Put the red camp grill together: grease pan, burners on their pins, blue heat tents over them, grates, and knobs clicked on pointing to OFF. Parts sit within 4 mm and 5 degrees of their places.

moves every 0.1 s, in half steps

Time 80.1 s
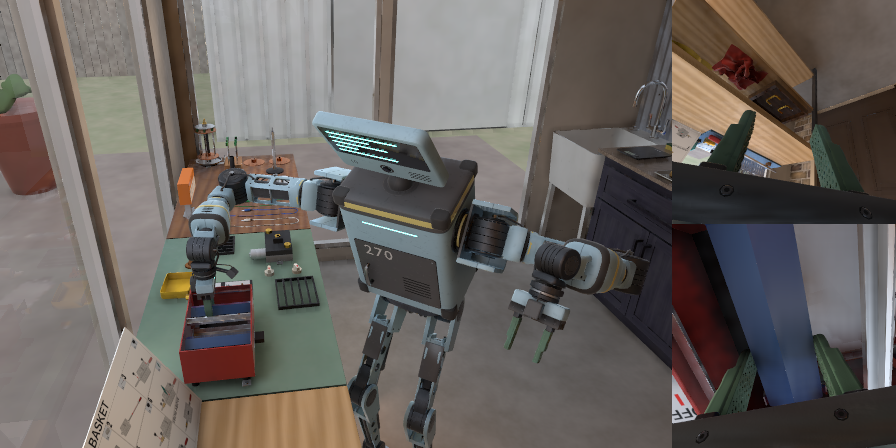C526 R405735576500600500514500401056e417662650 L601689473466586463573500432055e681672530

hold
hold
R500492500
R500476500
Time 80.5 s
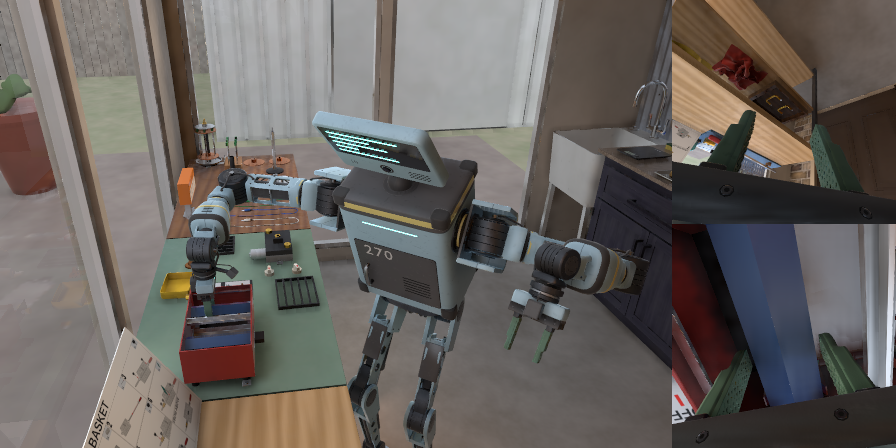C526 R405734576501600500514500401067e417662650 L601689473466586463573500432055e681672530

R501458503
R500440504500504500500
R497432517500512500478
R493438537500522500500
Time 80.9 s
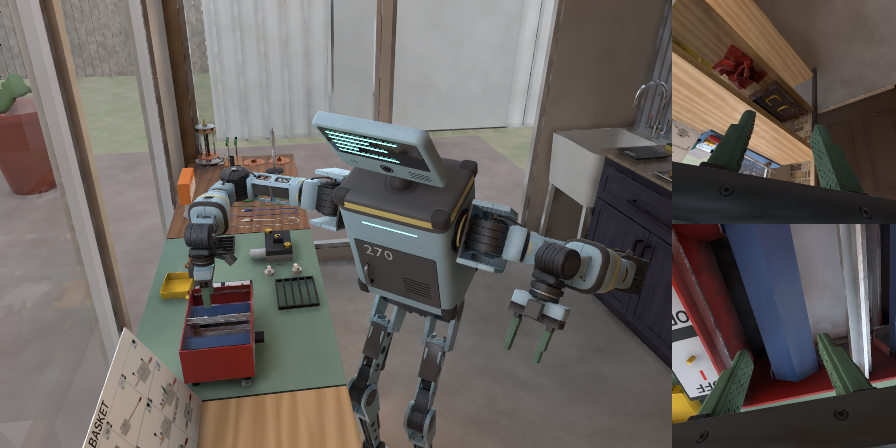C526 R405724577501600500512500401064e418661653 L601689473466586463573500432055e681672530

R490456559500536500500
R488482576501548498500
R485500588501554498500
R483506596500560500500e545534580
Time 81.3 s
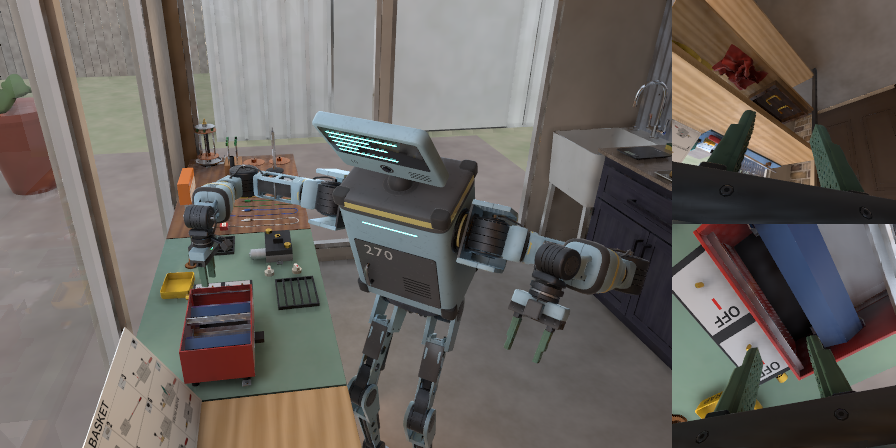C526 R402717591501600500482500402045e424664668 L601689473466586463573500432055e681672530

R484510599500562500500e549538573
R486510595500560500500e549542564
R484508594502558501500e551536560
R484510599502560501500
